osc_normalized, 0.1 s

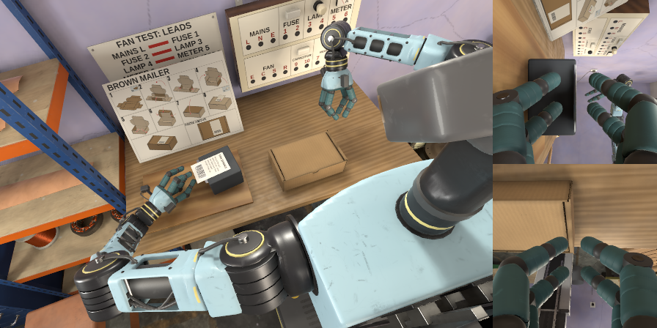R 483 -144 942, -42 4 -91, -1 -100 -5, 12, tips 18 -14 131, 19 14 131, -19 14 131, -19 -14 131. L 480 368 863, 56 -83 0, 0 0 100, 28, tips 18 22 131, 19 -22 131, -19 -22 131, -19 22 131. Base. Camera -27 224 1559, 57 -6 -82, -28 -95 -12

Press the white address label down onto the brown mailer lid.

[0.000, 0.000, 0.000, 0.000, 0.000, 0.000, 0.79, 0.000, 0.000, 0.000, 0.000, 0.000, 0.000, 0.000, 0.000, 0.000, 0.000, 0.000, 0.000, 0.019, -0.037, -0.001, 0.000, 0.000, 0.000, 0.50, 0.000, 0.000, 0.000, 0.000, 0.000, 0.000, 0.000, 0.000, 0.000, 0.000, 0.000, 0.000, 0.000, 0.000, 0.000]
